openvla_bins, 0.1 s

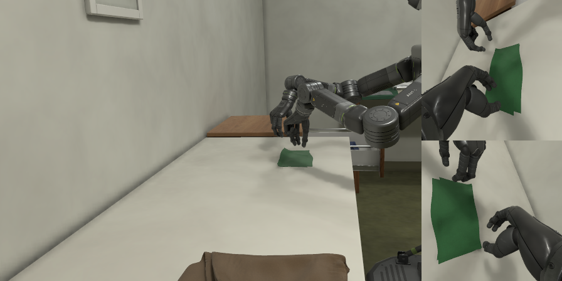R 309 -32 1752, 10 97 23, -78 22 -59, 31, tips 15 24 124, 24 70 125, 6 70 125, -10 40 66, -21 39 59. L 336 8 1562, 8 98 18, 35 14 -93, 32, tips 15 -23 124, 24 -70 126, 7 -70 125, -10 -40 66, -21 -39 59. Base. Camera 1227, -7 -97 -21

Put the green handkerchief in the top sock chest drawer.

126 131 122 126 114 127 83 128 128 128 128 128 128 128 128 128 128 128 128 128 128 128 133 128 133 130 138 131 85 128 128 128 128 128 128 128 128 128 128 128 128 128 128 128 128 128 128
